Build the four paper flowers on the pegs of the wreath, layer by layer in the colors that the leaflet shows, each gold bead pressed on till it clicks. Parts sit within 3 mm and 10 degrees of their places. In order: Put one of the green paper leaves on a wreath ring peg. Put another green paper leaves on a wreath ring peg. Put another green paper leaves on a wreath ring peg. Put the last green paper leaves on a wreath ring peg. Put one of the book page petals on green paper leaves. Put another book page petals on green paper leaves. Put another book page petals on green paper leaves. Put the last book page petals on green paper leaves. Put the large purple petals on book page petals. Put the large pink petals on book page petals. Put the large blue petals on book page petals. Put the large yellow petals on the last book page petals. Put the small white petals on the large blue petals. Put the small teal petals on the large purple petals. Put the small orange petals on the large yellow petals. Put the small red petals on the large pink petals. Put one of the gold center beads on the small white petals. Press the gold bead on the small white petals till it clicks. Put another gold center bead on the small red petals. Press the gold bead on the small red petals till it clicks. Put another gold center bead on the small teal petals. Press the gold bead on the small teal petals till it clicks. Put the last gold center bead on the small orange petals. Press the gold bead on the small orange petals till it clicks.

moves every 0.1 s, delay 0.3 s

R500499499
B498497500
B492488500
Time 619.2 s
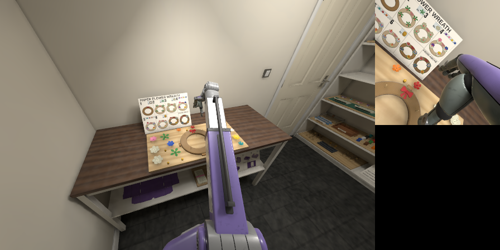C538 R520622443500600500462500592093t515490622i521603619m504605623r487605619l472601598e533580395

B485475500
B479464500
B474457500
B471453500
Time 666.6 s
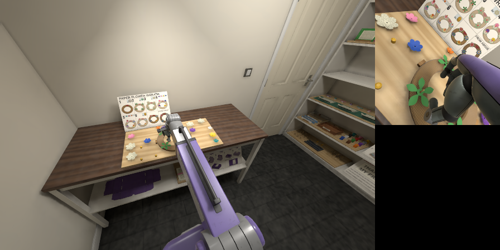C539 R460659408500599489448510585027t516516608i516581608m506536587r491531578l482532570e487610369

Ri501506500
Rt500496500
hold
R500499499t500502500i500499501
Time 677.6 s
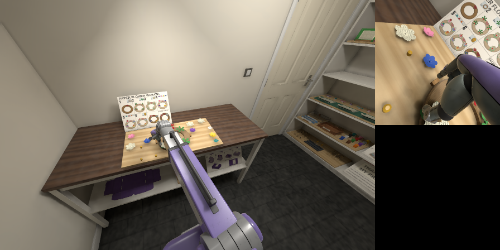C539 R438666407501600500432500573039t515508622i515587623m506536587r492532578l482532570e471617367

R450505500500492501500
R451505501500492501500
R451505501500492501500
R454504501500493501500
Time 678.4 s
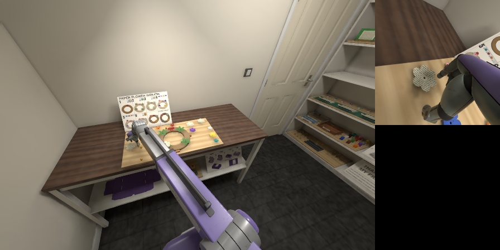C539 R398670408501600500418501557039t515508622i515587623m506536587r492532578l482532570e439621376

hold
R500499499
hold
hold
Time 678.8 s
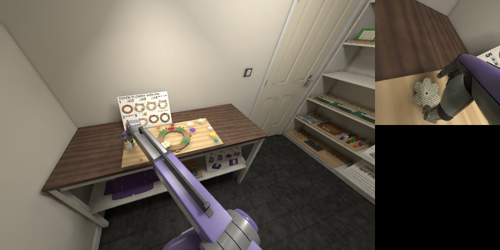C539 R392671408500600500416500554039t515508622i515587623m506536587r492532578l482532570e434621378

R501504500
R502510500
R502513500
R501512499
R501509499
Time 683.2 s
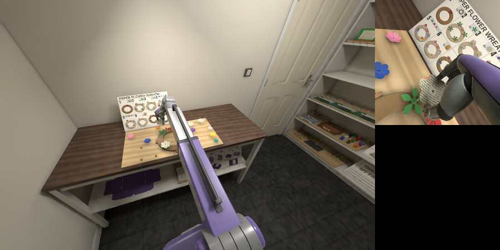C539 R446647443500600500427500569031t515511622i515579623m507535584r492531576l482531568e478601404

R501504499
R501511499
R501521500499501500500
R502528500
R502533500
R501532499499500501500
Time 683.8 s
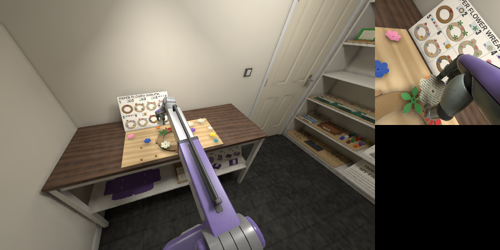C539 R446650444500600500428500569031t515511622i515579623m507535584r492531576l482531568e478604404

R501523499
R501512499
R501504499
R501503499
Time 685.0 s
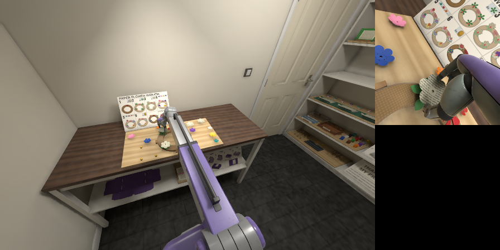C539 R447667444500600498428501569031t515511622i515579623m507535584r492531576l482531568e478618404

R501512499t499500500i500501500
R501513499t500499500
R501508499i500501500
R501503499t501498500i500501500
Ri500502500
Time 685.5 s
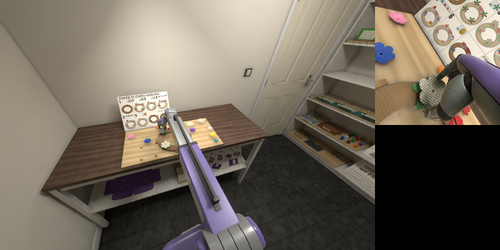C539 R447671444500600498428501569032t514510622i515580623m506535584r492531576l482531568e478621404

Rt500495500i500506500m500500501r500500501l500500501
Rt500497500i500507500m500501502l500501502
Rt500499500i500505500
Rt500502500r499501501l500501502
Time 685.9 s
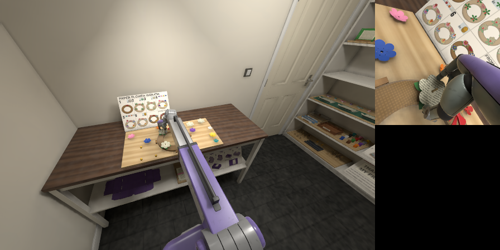C539 R447672444500600498428501569036t515508622i515583623m506535584r492531576l482531568e478622404

R501495500
R501490500m500500501
R507483502
R514479506
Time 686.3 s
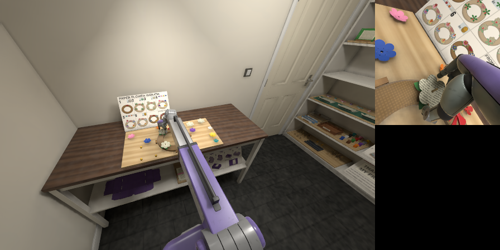C539 R447671444500600498428501569039t515507622i515587623m507536586r491531578l482532570e478621404

R526481513501499500500
R537488519
R543494523500498500500
R546495525
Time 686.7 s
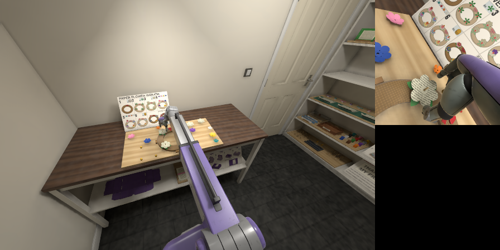C539 R452664447500600498428501569039t515508622i515587623m506536587r491532578l482532570e483616407

R546496524501499500500
R546497524501499500500
R545502524
R545507524501499499500
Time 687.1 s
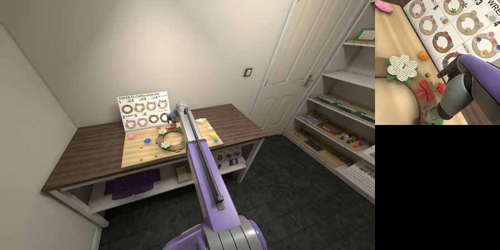C539 R470663456500600499426501568039t515508622i515587623m506536587r491532578l482532570e498614416

R544511523501499500500
R543513523501499500500
R539513521
R533511517501499499500
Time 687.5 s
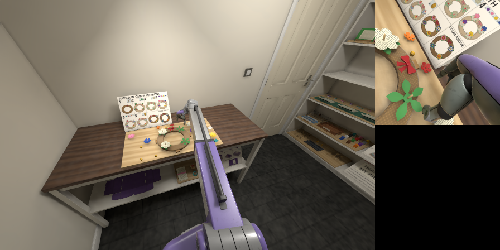C539 R488665466500600500425500566039t515508622i515587623m506536587r491532578l482532570e514616426

R526508512
R518505508500499500500
R510502504
hold
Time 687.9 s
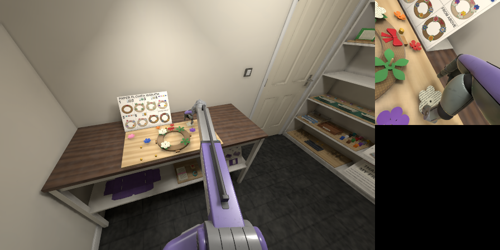C539 R502670474500600500424500565039t515508622i515587623m506536587r491532578l482532570e526621433

hold
hold
hold
hold
R500499499
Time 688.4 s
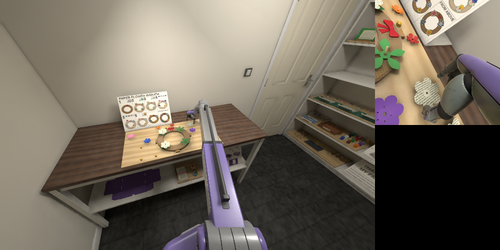C539 R504671475500600500424500565039t515508622i515587623m506536587r491532578l482532570e528621435

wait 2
R499504499
R499510499
R499513499
R500512499
R500509499
R501506499
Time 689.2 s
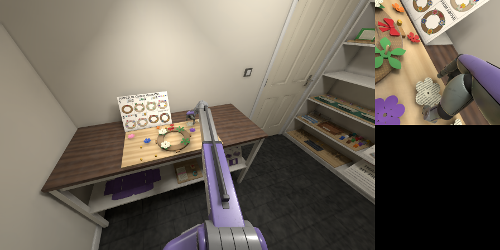C539 R504674475500600500424500565039t515508622i515587623m506536587r491532578l482532570e527625435

R501503499
hold
hold
R500498499
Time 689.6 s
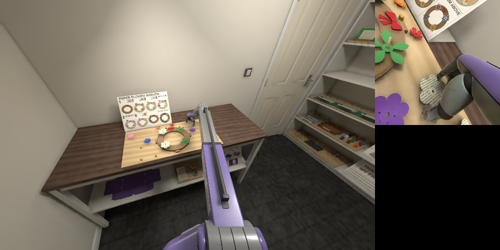C539 R504678475500600500424500565039t515508622i515587623m506536587r491532578l482532570e528628435

hold
Rt500502500i500497501
Rt500503500i500496501
Ri500495501
Rt500502500i500495500
Rt500502500
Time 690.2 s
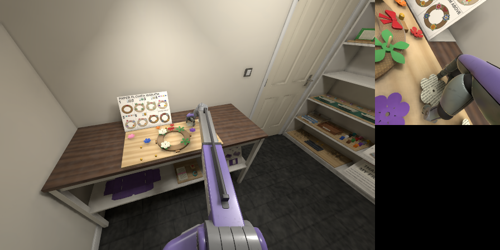C539 R504678475500600500424500565036t515509622i516585623m506536587r491532578l482532570e527628435

Ri499497500
Rt500503500i499495500
Rt500500499i500497500m500500499r500499499
Rm500500498r500499498l501500499
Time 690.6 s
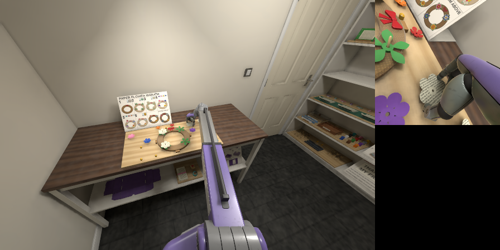C539 R504678475500600500424500565032t515511622i515581623m507536587r491532578l482532570e527628435

Rm500499497r500499497
Rt500501500l501500498
hold
hold
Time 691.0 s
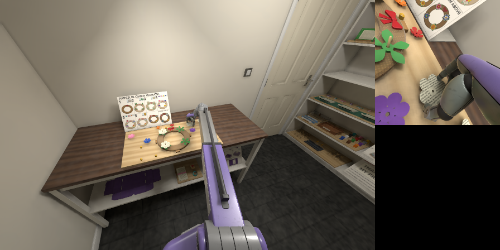C539 R504678475500600500424500565032t515510622i515579623m507536585r491531577l482532569e527628435

R500492499
R500485497
R499476490500502500500
R497472480500505500500
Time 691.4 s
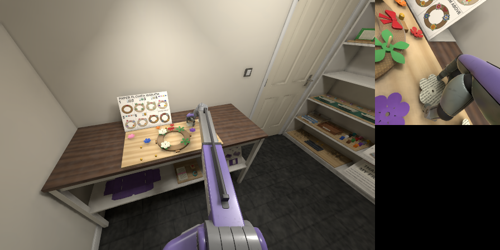C539 R504677475500600500424500565031t515511622i515579623m507535584r491531576l482532568e527627435

R494471466500508500500
R492475454500511500500
R492478449500513500500
R492479448500513500500
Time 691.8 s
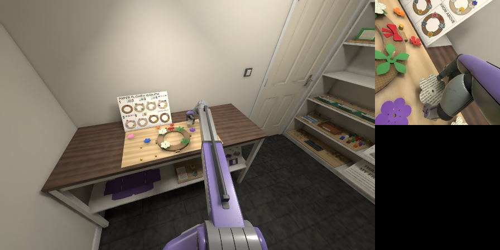C539 R502667467500600500428500570031t515511622i515579623m507535584r491531576l482532568e525618425

R491478449500513500500
R491478448499513500500
R491478449499513500500
R491479449499512500500
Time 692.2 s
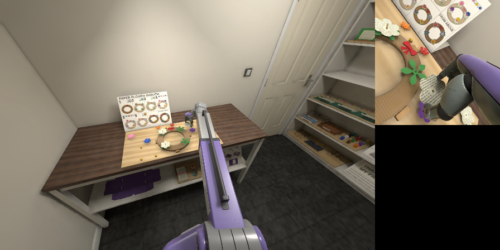C539 R499658447500600501442499582031t515511622i515579623m507535584r491531576l482532568e519611401

R492481454500511500500
R494484460499510500500
R496487471499508500500
R497491481499505500500
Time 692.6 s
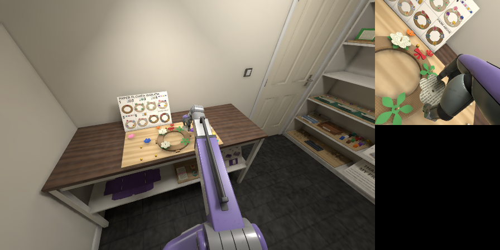C539 R495650427500600501457499590031t515511622i515579623m507535584r491531576l482532568e514605378

R498496491
hold
R500499499
hold
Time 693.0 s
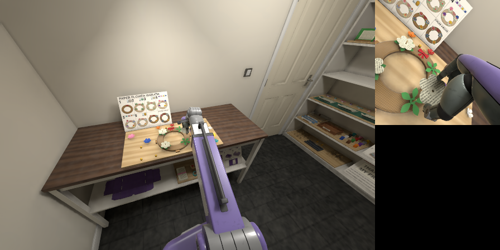C539 R497643420500600500465499594031t515511622i515579623m507535584r491531576l482532568e514599371

hold
R501505500
R501512500
R501522500
R501529500500501500500
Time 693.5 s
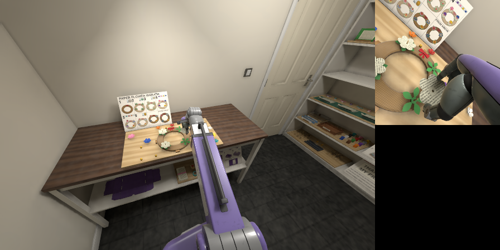C539 R493647418500600500465500594031t515511622i515579623m507535584r491531576l482532568e511602369

R502533500
R502532500
R501523500
R500512499
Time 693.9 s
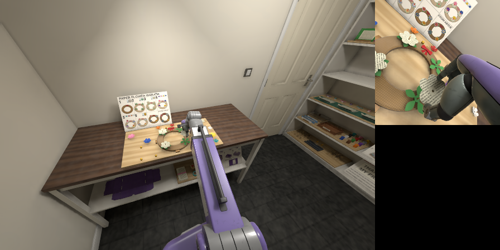C539 R493656418500600500466500594031t515511622i515579623m507535584r491531576l482532568e511612369

R500505499
R501504499
R501503500
R501503500
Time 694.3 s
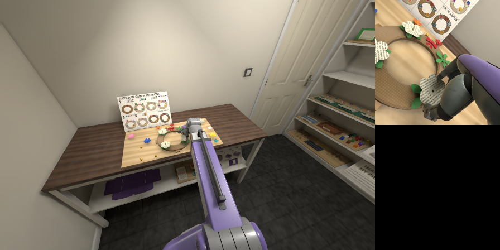C539 R494665418500600500466500594031t515511622i515579623m507535584r491531576l482532568e511617368

hold
hold
hold
R500506500i500499500
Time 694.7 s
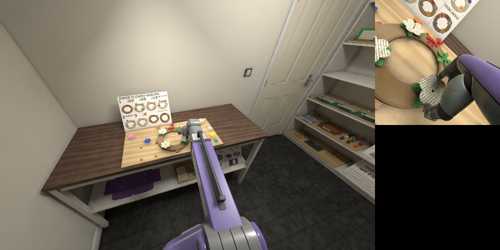C539 R494667418500600500466500594031t515511622i515579623m507535584r491531576l482532568e511618369

R500512500t500499500i500501500
R500513499
R501509499i500501500
Rt500499500i500501500
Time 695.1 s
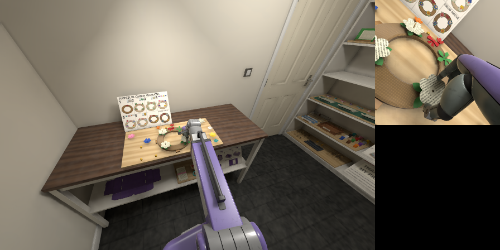C539 R494668418500600500466500594031t515511622i515579623m507535584r491531576l482532568e511620369

R501501500t500498500i500502500
Rt500496500i500507500m500501501r500500501l500500501
Rt500498500m500501502l500500502
Rr500501501
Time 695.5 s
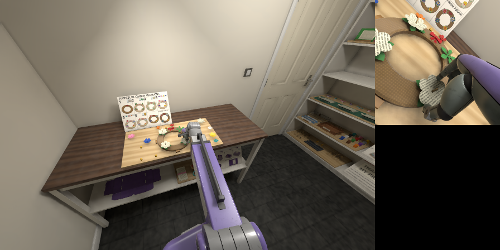C539 R494672418500600500466500594033t515509622i515581623m507535584r491531576l482532568e511622369

Rt500502500m500501502r500501501l500501502
hold
Rt500501500
hold
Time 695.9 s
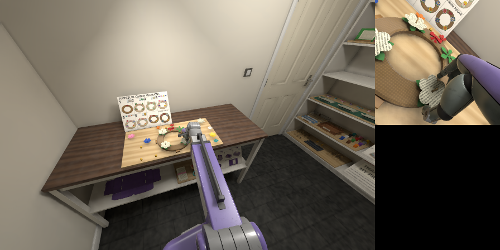C539 R494672418500600500466500594039t515508622i515587623m507537586r491532578l482533570e511622369

R501500500
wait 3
R500494499
R501488501499501500500
R505482508500503500500
R510481518500505500500
R516488530500509500500
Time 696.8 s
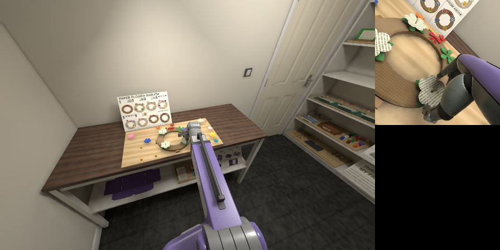C539 R494670418500600499466500594039t515508622i515587623m507537587r491532578l482533570e511621369

R521497540500512500500
R524502544500514500500
R524503546501514500500
R524504546501514500500
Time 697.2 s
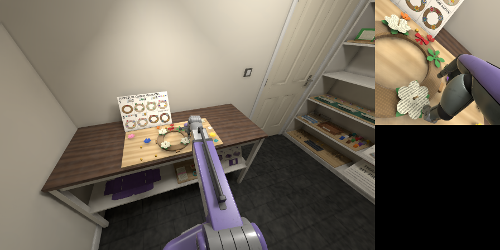C539 R503662431500600499477501597039t515508622i515587623m507537587r491532578l482533570e517614381

R524504546501514499500
R524504545501514499500
R524504545501514499500
R525505545501515500500
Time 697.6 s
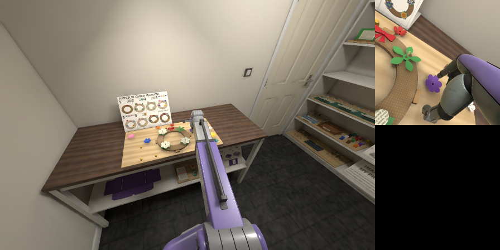C539 R509667448499600499497501600039t515508622i515587623m507537587r491532578l482533570e517618396

R524505545501514500500
R524504545501514499500
R524504544501514499500
R521503539501513499500
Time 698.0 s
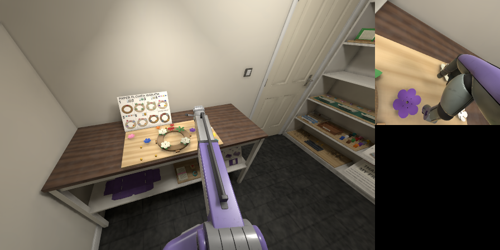C539 R519669467499600499517501599039t515508622i515587623m507537587r491532578l482533570e520620414

R517503533501510499500
R512502523501507500500
R509501515501505500500
hold
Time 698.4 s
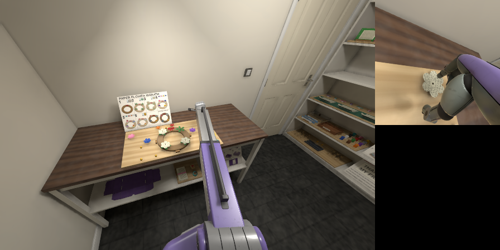C539 R528671483500600499534501594039t515508622i515587623m507537587r491532578l482533570e523621431

R502499502
hold
R500499499
hold
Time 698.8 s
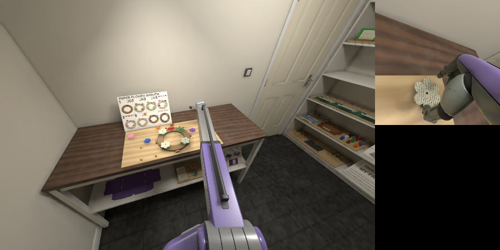C539 R530671488500600500538500593039t515508622i515587623m507537587r491532578l482533570e524621435

hold
hold
hold
R500498499
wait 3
R501505499
R501510498
R501513498
R501512499
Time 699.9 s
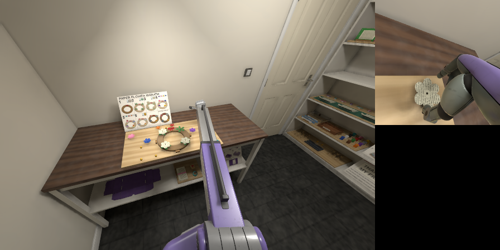C539 R530671487500600500538500593039t515508622i515587623m507537587r491532578l482533570e524622435

R501510499
R500506499
R500502499
hold
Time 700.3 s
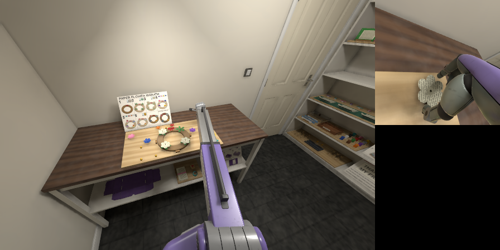C539 R530677487500600500538500593039t515508622i515587623m507537587r491532578l482533570e524627435

hold
Ri500497500
Rt500503500i500494500
Ri500495500
Rt500503500i500495500
Rt500502500i500493500
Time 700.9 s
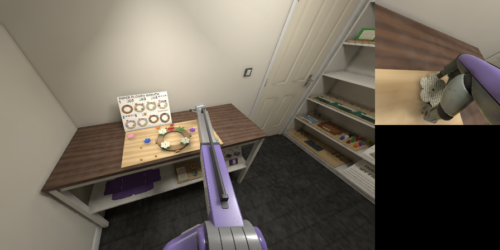C539 R530678487500600500538500593038t515508622i515585623m507537587r491532578l482533570e524628435

Rt500502500i500493500
Rt500499500i500497500
Rm500499499r500499498l501500500
Rm500499498r500499497l501499499
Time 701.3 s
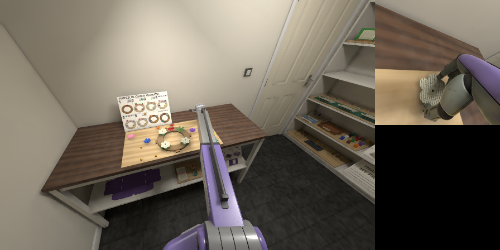C539 R530678487500600500538500593032t515510622i515579623m507537587r491532578l482533570e524628435

Rt500501500
Rt500503500i500497500m500499498l501500499
hold
Rr500500498
Rm500500499
R500496499
R500490499
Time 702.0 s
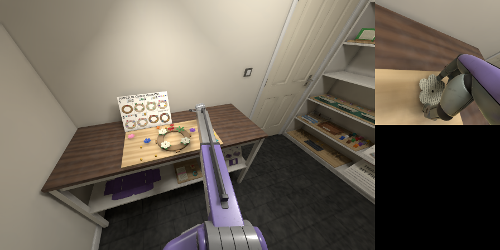C539 R530678487500600500538500593031t515511622i515578623m507535584r491531576l482532568e524628435

R496481496500499500500
R490473492500497500500
R479470484500495500500
R468473476500492500500
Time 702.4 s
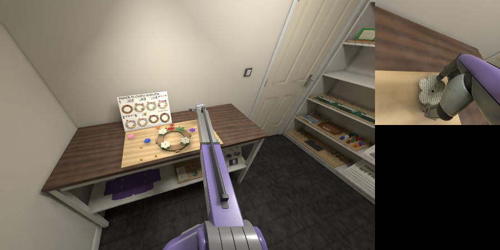C539 R529675487500600500537500593031t515511622i515578623m507535583r491531576l482532568e523624434

R460477471500489500500
R459478469500488500500
R459478470499488500500
R458477469499488500500
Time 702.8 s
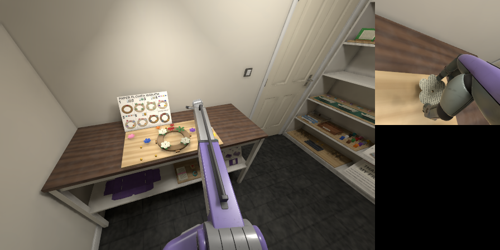C539 R518664479500600501527499596031t515511622i515578623m507535583r491531576l482532568e515615425

R457478469500488501500
R458479469500489501500
R461479472499489501500
R465481475499490500500
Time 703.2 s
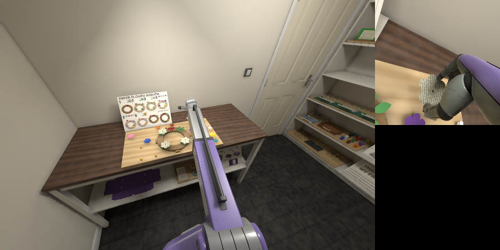C539 R500655467501600501511499599031t515511622i515578623m507535583r491531576l482532568e505608413

R472484479500492500500
R481490485500494501500
R489494492
R496497497
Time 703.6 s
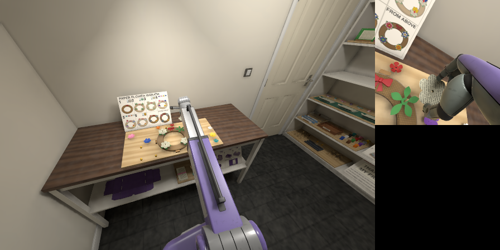C539 R486648456501600500497500600031t515511622i515578623m507535583r491531576l482532568e496602404

hold
hold
hold
hold
